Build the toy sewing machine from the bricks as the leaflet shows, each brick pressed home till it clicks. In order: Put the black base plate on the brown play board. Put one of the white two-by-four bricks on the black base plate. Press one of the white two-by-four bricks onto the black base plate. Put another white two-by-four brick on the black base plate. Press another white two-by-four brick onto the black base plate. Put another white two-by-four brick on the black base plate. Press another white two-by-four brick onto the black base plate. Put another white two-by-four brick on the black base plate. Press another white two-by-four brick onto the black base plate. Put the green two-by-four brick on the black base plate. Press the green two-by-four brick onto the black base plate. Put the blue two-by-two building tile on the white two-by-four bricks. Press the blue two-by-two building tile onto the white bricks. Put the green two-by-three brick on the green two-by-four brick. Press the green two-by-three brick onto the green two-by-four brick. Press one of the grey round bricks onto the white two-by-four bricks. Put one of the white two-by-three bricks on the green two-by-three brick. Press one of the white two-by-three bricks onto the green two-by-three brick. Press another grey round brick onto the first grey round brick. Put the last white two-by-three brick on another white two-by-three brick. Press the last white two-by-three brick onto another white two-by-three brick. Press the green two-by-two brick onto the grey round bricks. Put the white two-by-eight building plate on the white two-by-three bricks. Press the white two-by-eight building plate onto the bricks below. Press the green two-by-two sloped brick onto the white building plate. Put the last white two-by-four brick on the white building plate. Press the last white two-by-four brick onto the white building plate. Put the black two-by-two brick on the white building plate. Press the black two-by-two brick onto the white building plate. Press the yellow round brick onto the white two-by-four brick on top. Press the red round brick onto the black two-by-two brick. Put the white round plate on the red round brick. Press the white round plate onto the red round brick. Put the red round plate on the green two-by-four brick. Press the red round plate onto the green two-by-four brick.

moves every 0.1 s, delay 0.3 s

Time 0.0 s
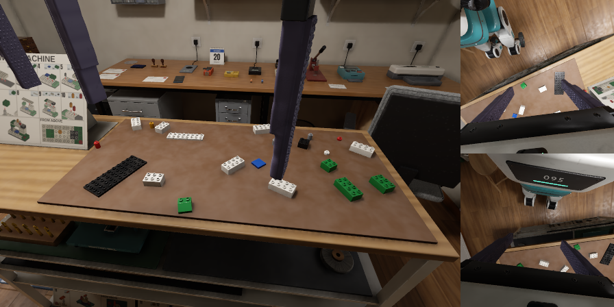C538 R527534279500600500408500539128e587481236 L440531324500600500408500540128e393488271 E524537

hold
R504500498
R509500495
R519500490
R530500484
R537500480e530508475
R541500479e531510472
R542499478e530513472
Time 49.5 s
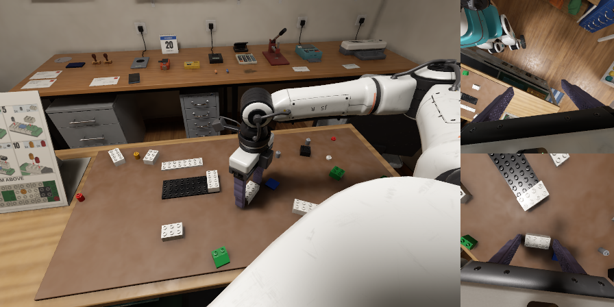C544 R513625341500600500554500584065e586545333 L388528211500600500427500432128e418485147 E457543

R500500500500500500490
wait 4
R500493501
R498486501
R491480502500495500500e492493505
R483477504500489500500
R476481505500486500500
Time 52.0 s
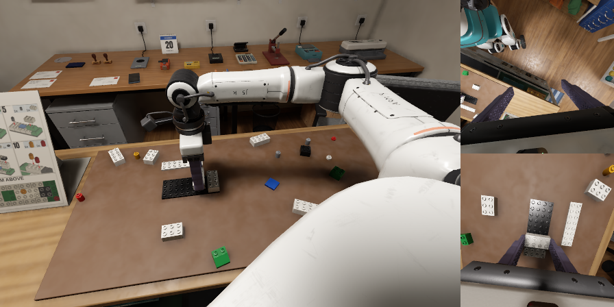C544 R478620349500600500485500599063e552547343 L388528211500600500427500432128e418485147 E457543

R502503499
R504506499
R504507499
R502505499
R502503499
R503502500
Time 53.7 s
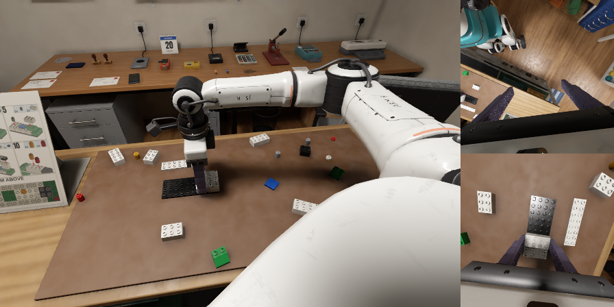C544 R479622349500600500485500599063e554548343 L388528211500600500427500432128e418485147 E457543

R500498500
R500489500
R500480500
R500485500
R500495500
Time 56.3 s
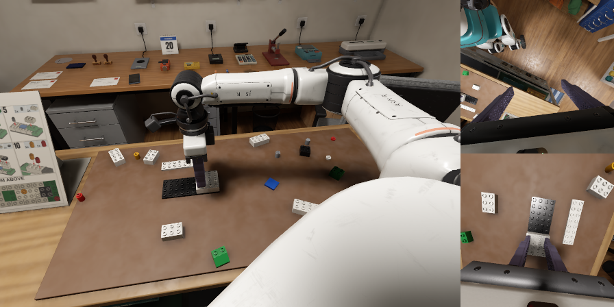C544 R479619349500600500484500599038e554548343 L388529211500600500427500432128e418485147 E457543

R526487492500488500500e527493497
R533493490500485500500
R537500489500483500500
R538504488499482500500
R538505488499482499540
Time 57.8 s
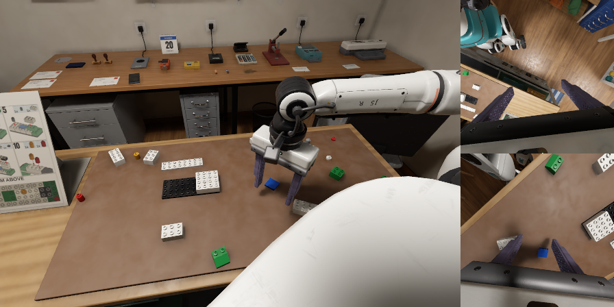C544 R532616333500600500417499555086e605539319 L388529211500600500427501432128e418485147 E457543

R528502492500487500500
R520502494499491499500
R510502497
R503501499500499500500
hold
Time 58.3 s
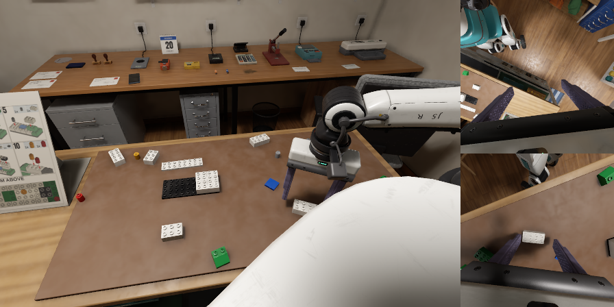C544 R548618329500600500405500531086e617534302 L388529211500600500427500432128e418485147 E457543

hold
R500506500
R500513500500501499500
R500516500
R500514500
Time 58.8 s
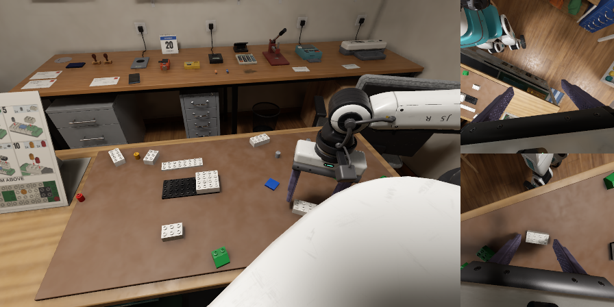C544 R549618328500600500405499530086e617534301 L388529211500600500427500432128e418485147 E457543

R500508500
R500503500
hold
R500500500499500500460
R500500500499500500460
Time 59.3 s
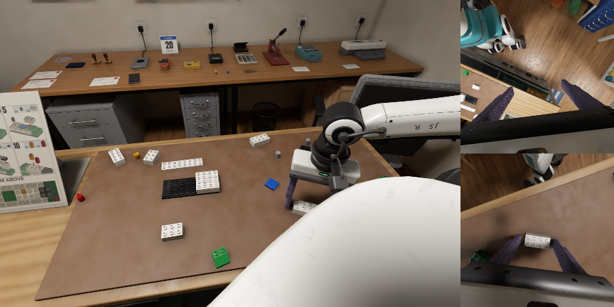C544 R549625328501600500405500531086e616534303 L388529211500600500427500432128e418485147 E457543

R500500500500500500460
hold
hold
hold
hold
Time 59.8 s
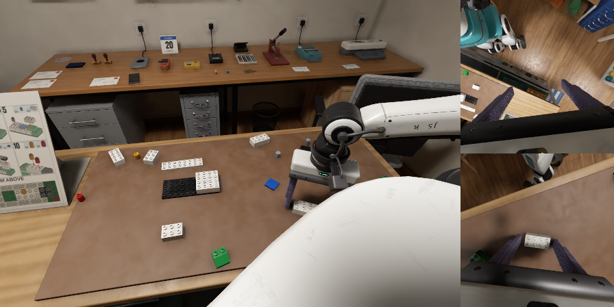C544 R549625328501600500405501531086e616534304 L388529211500600500427500432128e418485147 E457543

R500500500500500500460
R500500500500500500490
R500500500500500500490
R500500500500500500490
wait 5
R499491500
R495482501501501501500
R482478505501507501500
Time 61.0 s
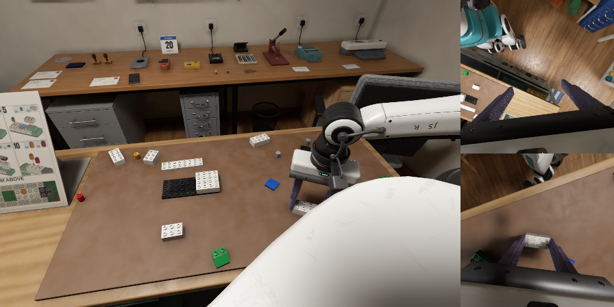C544 R549625328501600500405501531063e616534304 L388529211500600500427500432128e418485147 E457543

R468478508500513500500
R457484511499516500500
R452490512500518500500
R451493512500519500500
R451494512500519500500
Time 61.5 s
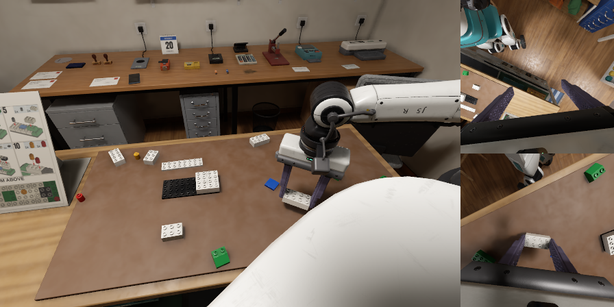C544 R539615331500600500410500543063e613536309 L388529211500600500427500432128e418485147 E457543

R450494512500519501500
R450494512501519501500e455504529
R451494512501519501500e454501524
R451494512501519501500e454502520
R451495511501519501500e451500517
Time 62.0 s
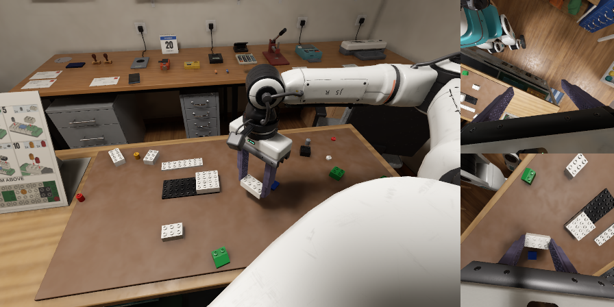C544 R509611337500600500434501575063e584542335 L388529211500600500427500432128e418485147 E457543

R451494512501519500500e452500513
R451493512500519501500
R453498511500519501500
R462514510501517501500
R473529507501515501500
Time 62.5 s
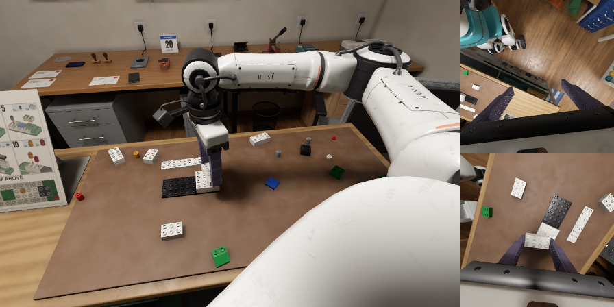C544 R482607344501600499465501594063e557542343 L388528211500600500427500432128e418485147 E457543

R487531504501509501500
R496523502
R501513500
hold
hold
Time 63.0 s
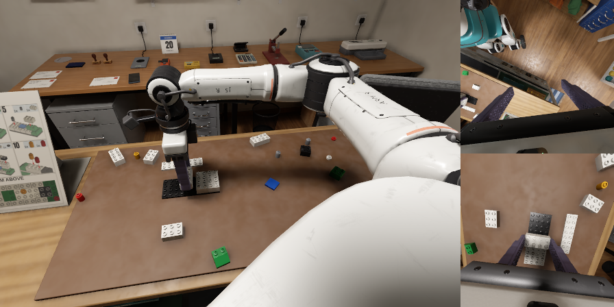C544 R469618347500600500486500599063e544547343 L388528211500600500427500432128e418485147 E457543

R500500500
R500501500
R503503501
R506506501
R504507501
R501506501
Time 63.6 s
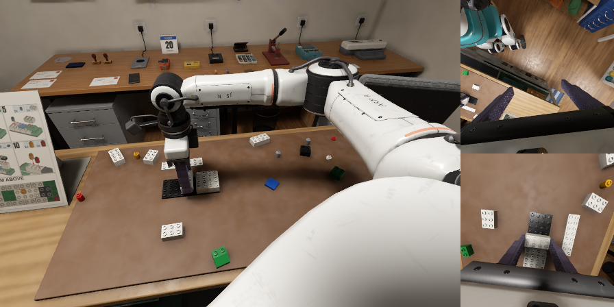C544 R470620347500600500486500599063e545548343 L388528211500600500427500432128e418485147 E457543

R502503500
R503502500
R503502501
R501502502
R500502501
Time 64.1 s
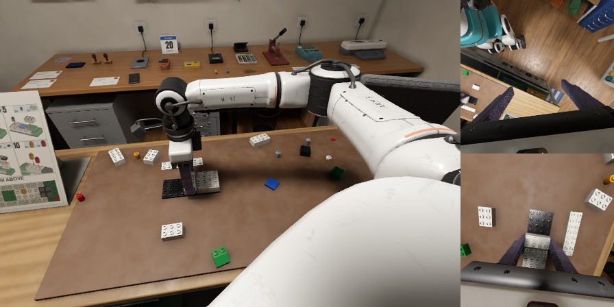C544 R472622347500600500486500599063e546549343 L388528211500600500427500432128e418485147 E457543

R498501500500500499500
R499502500
R499503500500500500514
hold
hold
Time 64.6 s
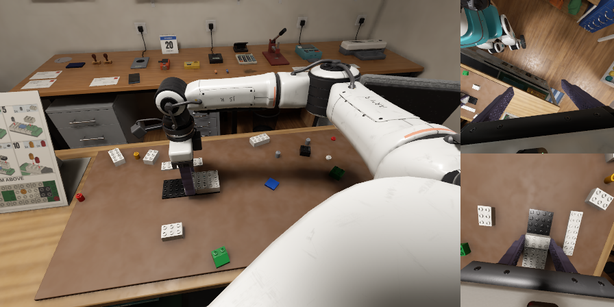C544 R472622347501600500485500599063e546549343 L388528211500600500427500432128e418485147 E457543

hold
R500498500
R500488499
R500480500
R500485500
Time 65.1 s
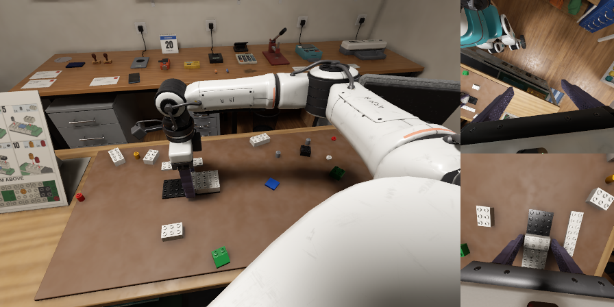C544 R472623347501600500485500599077e546549343 L388528211500600500427500432128e418485147 E457543

hold
hold
R500500501500500500461
hold
hold
hold
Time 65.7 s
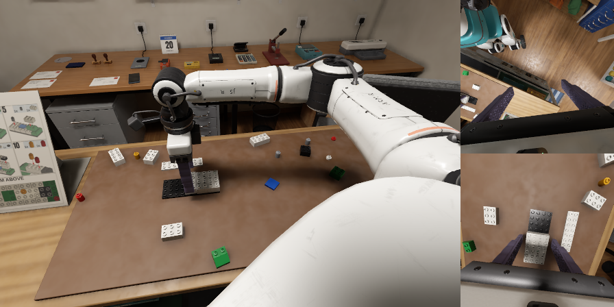C544 R472617347500600500485500599077e546547343 L388528211500600500427500432128e418485147 E457543

hold
hold
hold
R500503500
R500508500
R500514500
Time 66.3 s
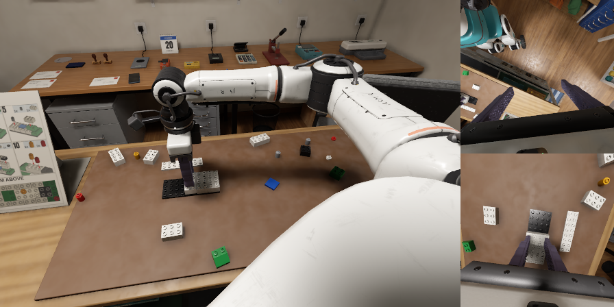C544 R472617347500600500485500599038e546547343 L388528211500600500427500432128e418485147 E457543

R500519499
R500520500
hold
hold
hold
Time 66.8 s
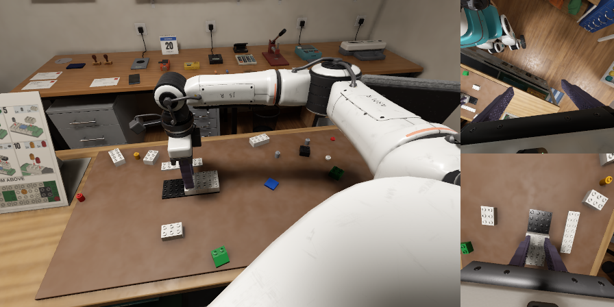C544 R471620348500600500485500599037e546549344 L388529211500600501427501432128e417485148 E457543

R500508500
R500498500
R500490500
R502483502500501501500
R511483509500506501500
R519486518500512500500
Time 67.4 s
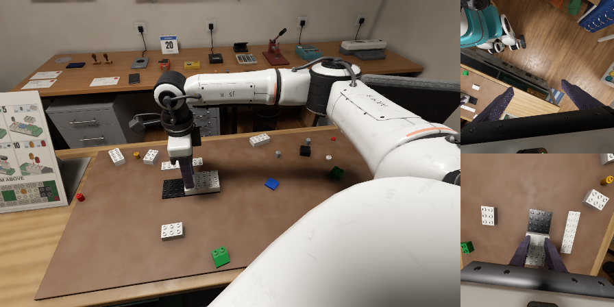C544 R472618347501600500485500599038e546547343 L388528211500600500427500432128e418485147 E457543

R524494523500515500500
R525500524500517500500
R526503524500518500500e521495498
R526504524500518500540e518496498
R527504524500517499540
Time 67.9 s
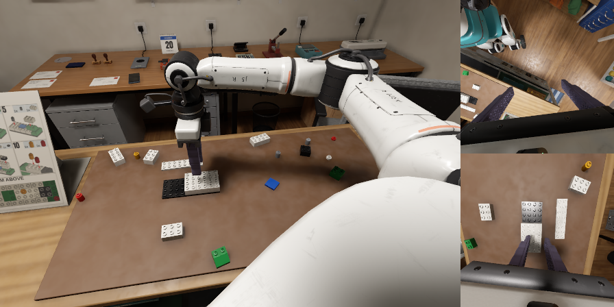C544 R480612355500600500504500600038e555545343 L388528211500600500427500432128e418485147 E457543

R527504524500517499540
R526503525500518500540
R526503525500518500538
R526503524501517500500
R526504524501517500500
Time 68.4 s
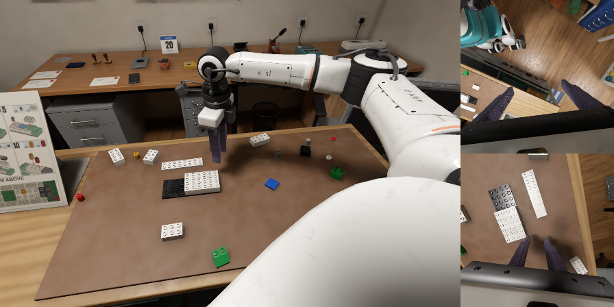C544 R493614368500600499534500594048e563544342 L388528211500600500427500432128e418485147 E457543

R526504524500518500500
R527503525500518500500
R526503525501517500500
R526503524501517499500
R526503524500517499500
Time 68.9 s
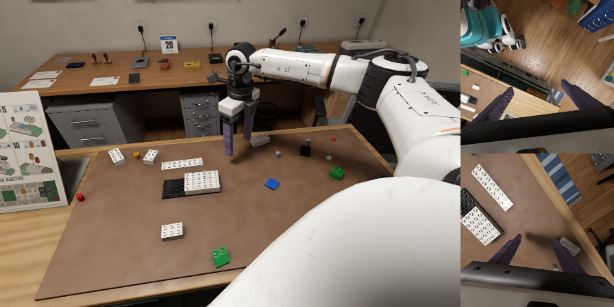C544 R509616383500600499566501575086e571545340 L388528211500600500427500432128e418485147 E457543

R525503523500517500500
R520503519501514500500
R515502514501510500500
R508501507
hold
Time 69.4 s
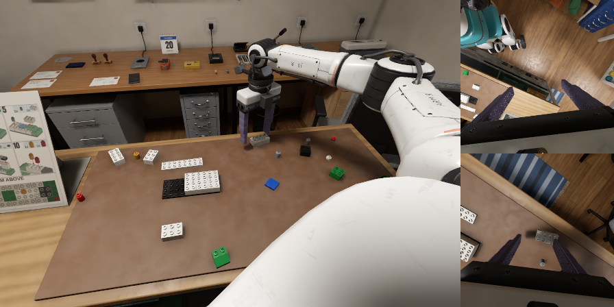C544 R523617396500600499587501550086e572545339 L388528211500600500427500432128e418485147 E457543

hold
R499507500500500499500
R499514500500501499500
R499516499
R500514500
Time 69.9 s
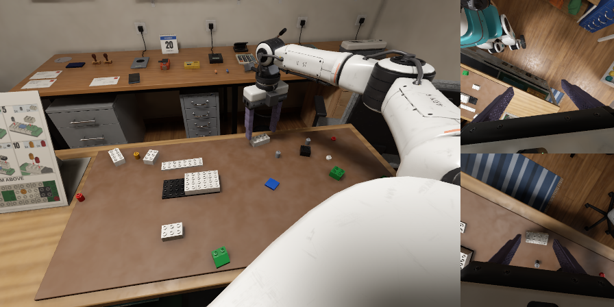C544 R526618398500600500589501545086e572545339 L388528211500600500427500432128e418485147 E457543

R500509500
R500503500
hold
R501500500500500500460
R500500500500500500460
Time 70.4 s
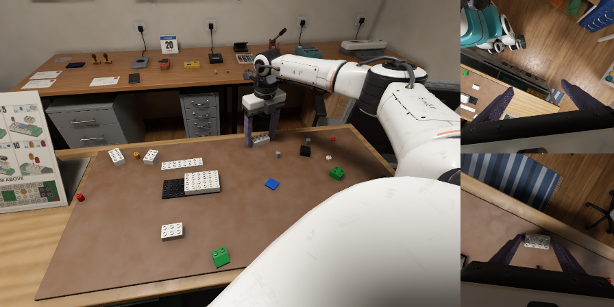C544 R525625398500600500590500544086e571548340 L388528211500600500427500432128e418485147 E457543

R500500500500500500460
hold
R500500500500500500460
R500500500500500500490
R500500500500500500490
R500500500500500500490
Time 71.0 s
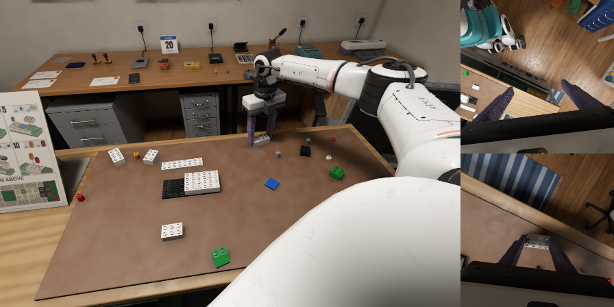C544 R525625398500600500590500544063e571548340 L388528211500600500427500432128e418485147 E457543

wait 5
R499491499
R497482497501499500500
R487477490501493500500
R477478482500487500500
R469484476499483500500e495493502
R466491473499481500500e492495503
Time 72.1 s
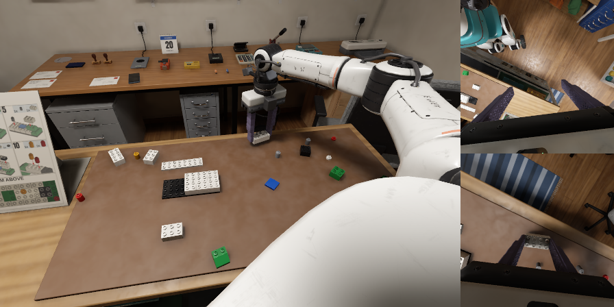C544 R524620397500600501589499546063e572546339 L388528211500600500427500432128e418485147 E457543

R465494471499481500500e492498502
R466495471499481500500e489500503
R465495472499481500500e485500504
R464495472499481500500e483500504
R464494471500481501500e483499504
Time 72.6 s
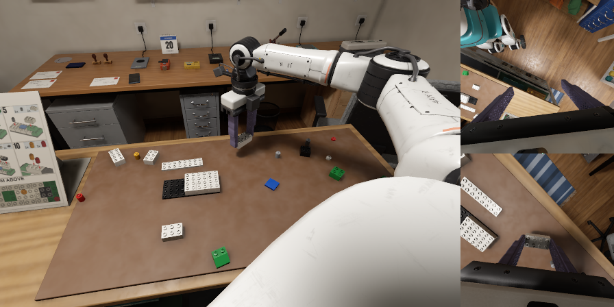C544 R505613381500600501566499575063e568544341 L388529211500600500427500432128e418485147 E457543

R465494471500481501500
R466495472499481500500
R465494472499481500500
R465494472500481500500
R465495472500481500500
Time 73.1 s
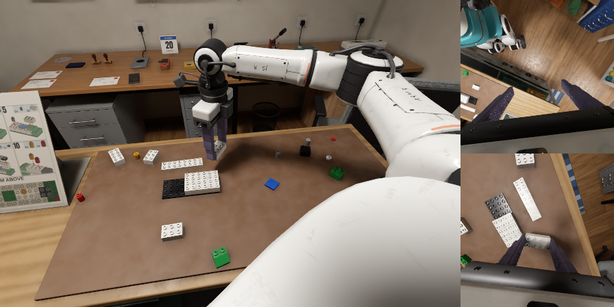C544 R486610366500600500535500594063e557543343 L388529211500600500427500432128e418485147 E457543

R465496471500481501500
R466500473499481501500
R473514479499483500500
R482528485500485500500
R491530492500491501500
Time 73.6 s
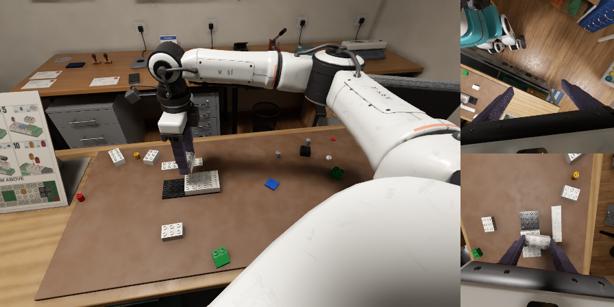C544 R467608350500600500499500600063e542544343 L388529211500600500427500432128e418485147 E457543

R498523498
R500512501
hold
hold
hold
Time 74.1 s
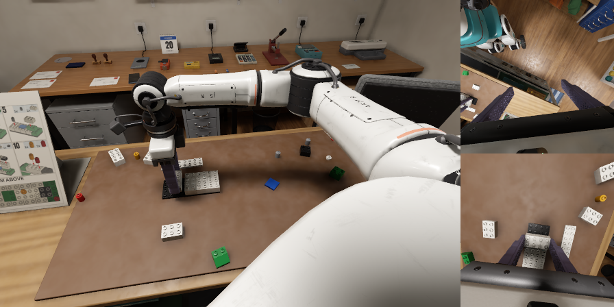C544 R462620346500600500484500599063e537549342 L388529211500600500427500432128e418485147 E457543

R503503500
R505506500501501499500
R504506500
R501505500
R502503500
R503501500
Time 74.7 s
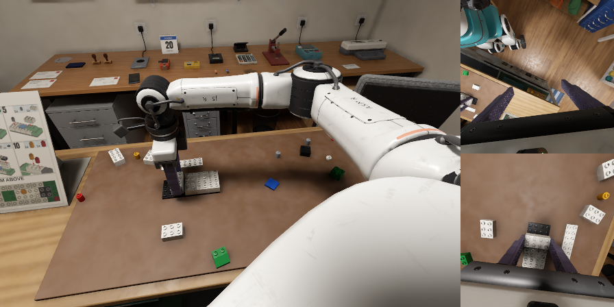C544 R463622346500600500486500599063e538550342 L388529211500600500427500432128e418485147 E457543

R502501501
R500501502
R499501501
R498501500
hold
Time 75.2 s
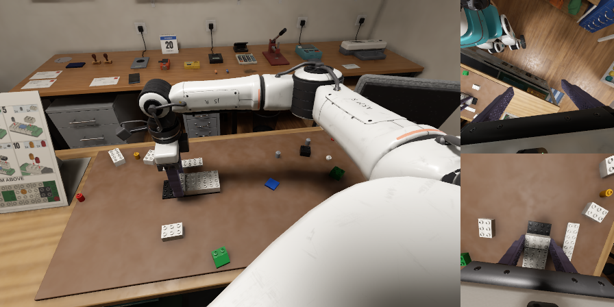C544 R464623346500600501486499599063e539550342 L388529211500600500427500432128e418485147 E457543

R499502499500500501514
hold
hold
hold
hold
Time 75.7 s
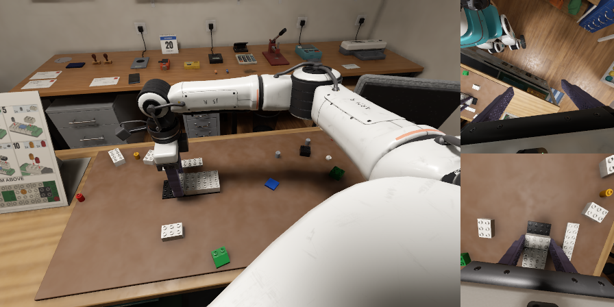C544 R464623346500600501486499599063e538550342 L388529211500600500427500432128e418485147 E457543

hold
R500498500
R500489500
R500480500
R500484500
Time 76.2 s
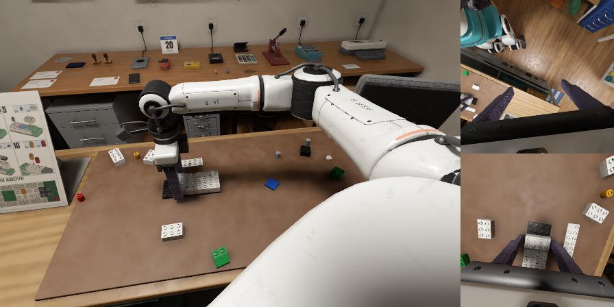C544 R464623346500600500486500599077e539550342 L388529211500600500427500432128e418485147 E457543

hold
hold
R500500500500499500461
R500500500
hold
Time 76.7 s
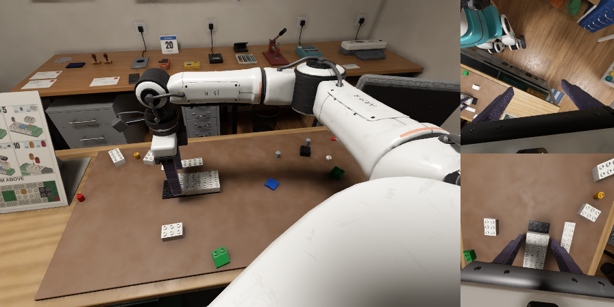C544 R464617346500600501486499599077e539548343 L388529211500600500427500432128e418485147 E457543

hold
hold
hold
hold
hold
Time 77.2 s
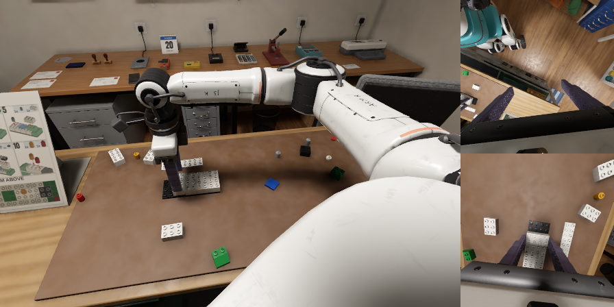C544 R464617346500600501485499599038e539548343 L388529211500600500427500432128e418485147 E457543

R500501500
R500504500
R500508500
R500514500
R500518500e498505499
R500519500e498505499
Re500503500
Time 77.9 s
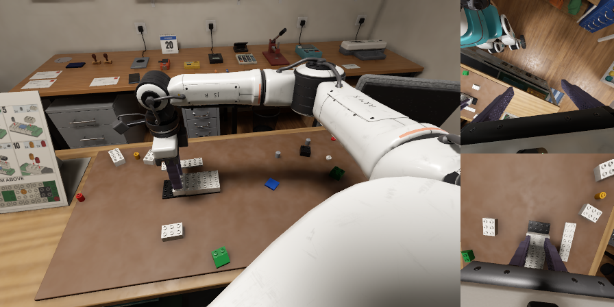C544 R464619346500600501485499599038e539549343 L388529211500600500427500432128e418485147 E457543

hold
hold
R500507500
R501498499
R501489499
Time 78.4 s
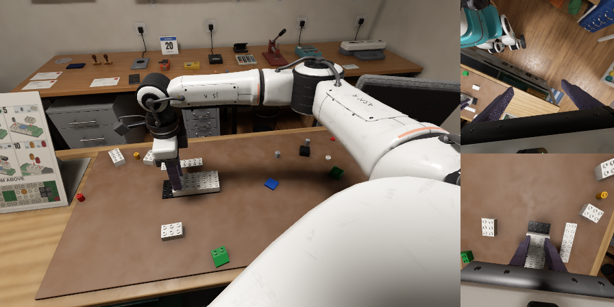C544 R463619347500600500485500599038e538548343 L388528211500600501427500432128e417485147 E457543

R504482500
R519482499500499500500
R535486498500497500500
R545493497500495500500
R550500496500495500500
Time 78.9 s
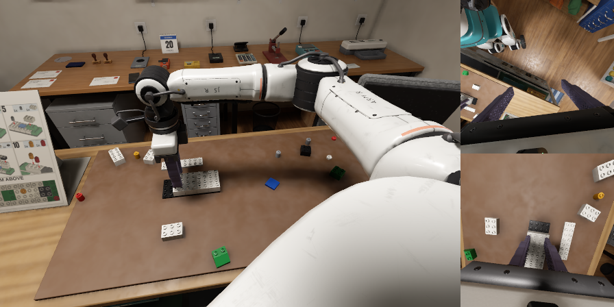C544 R466614346500600501484499599038e543545343 L388528211500600500427500432128e418485147 E457543

R552503496499495499500
R552503496499495499500
R552503496500495499500
R552503496500494499540
R551503497499494499540
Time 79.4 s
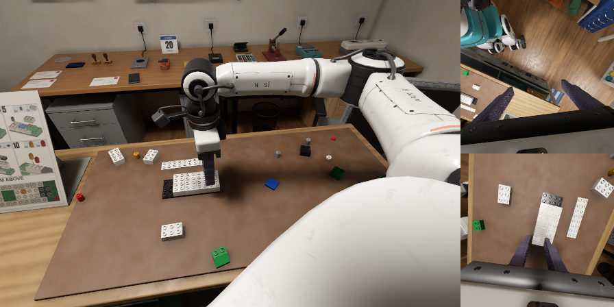C544 R491612344499600501476499597038e570544340 L388528211500600500427501432128e418485147 E457543

R551503497499495499540
R552503496499495499540
R552503496500495500534
R551503496500495500500
R551503496499495499500
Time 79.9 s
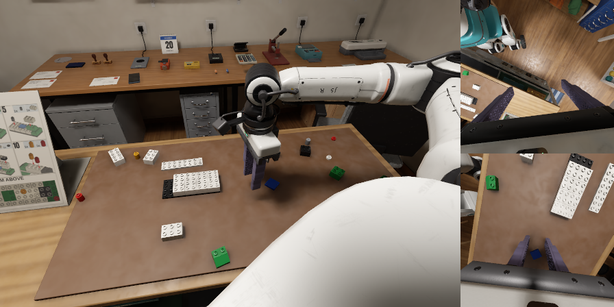C544 R517614343500600501467499594052e591542330 L388528211500600500427501432128e418485147 E457543

R552503497499495499500
R552503496500495499500e529491455
R551503496500495499500
R551503497500495500500
R552503496500495499500
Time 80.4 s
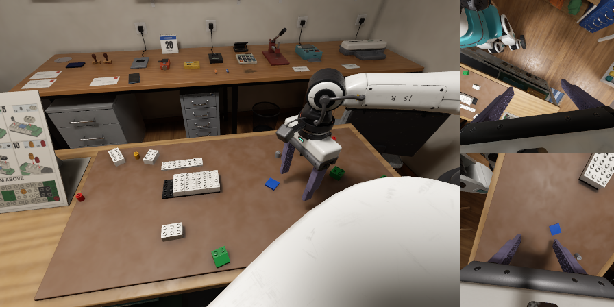C544 R548615341500600500457499590086e616535303 L388528211500600500427501432128e418485147 E457543

R551503496500495499500e512493459
R550503497500495499500e508494464
R547503497499495499500e506496469
R535502497499496500500
R522501498500498500500
